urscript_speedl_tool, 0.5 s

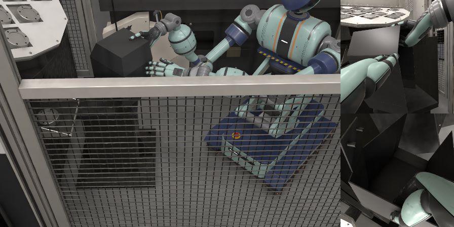R -182 944 1439, -74 -36 -57, -29 93 -21, 0, tips 16 40 123, 21 53 126, 5 55 126, -11 54 121. L -24 1097 1388, -30 76 57, 91 41 -5, 31, tips 55 -104 75, 28 -147 92, 3 -153 103, -18 -145 97. Camera 1793, -1 70 72, 100 1 0

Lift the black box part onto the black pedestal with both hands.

speedl(in_tool([0.080, 0.074, -0.003, -0.01, 0.00, -0.01]), a=5) # right
rq_move(255) # right
set_thumb([-0.001, -0.002, 0.000]) # right
set_index([0.000, 0.000, 0.000]) # right
set_middle([0.000, -0.001, -0.003]) # right
set_ring([0.000, 0.000, 0.000]) # right
speedl(in_tool([-0.013, -0.038, 0.101, 0.00, 0.00, 0.00]), a=5) # left
rq_move(173) # left
set_thumb([0.000, 0.000, 0.000]) # left
set_index([-0.004, 0.004, 0.006]) # left
set_middle([0.002, -0.002, -0.002]) # left
set_ring([0.000, 0.000, 0.000]) # left
